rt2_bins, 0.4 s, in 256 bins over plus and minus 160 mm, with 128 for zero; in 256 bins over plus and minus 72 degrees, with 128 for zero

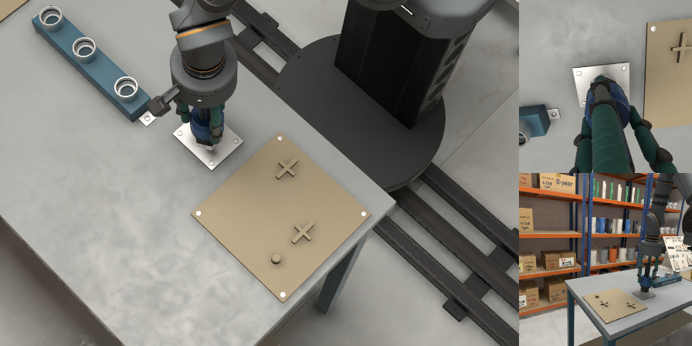R 470 -28 84, 0 0 -100, -61 79 0, 56. Camera 882 445 1404, -28 -24 -93, -70 71 3

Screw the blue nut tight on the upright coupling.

0 128 128 128 128 128 128 115
